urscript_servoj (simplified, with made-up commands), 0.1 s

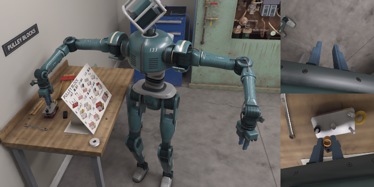R joints 88 82 -103 82 -89 75 -110, 403 -551 110, 0 0 -100, -93 -36 0, 18. L joints 95 97 -111 84 -89 73 -66, 309 622 101, 0 0 -100, 80 60 0, 26. Torso joints 489. Base. Camera 1339 565 1042, -75 -37 -56, -42 91 -4
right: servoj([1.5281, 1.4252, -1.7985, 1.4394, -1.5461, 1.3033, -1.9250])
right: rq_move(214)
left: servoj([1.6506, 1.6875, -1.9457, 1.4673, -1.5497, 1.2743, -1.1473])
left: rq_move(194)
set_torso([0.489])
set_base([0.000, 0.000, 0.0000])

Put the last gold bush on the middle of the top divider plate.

right: servoj([1.5185, 1.4584, -1.7910, 1.4035, -1.5356, 1.3025, -1.9345])
right: rq_move(231)
left: servoj([1.6504, 1.6868, -1.9462, 1.4661, -1.5493, 1.2737, -1.1478])
set_base([0.000, 0.000, -0.0002])
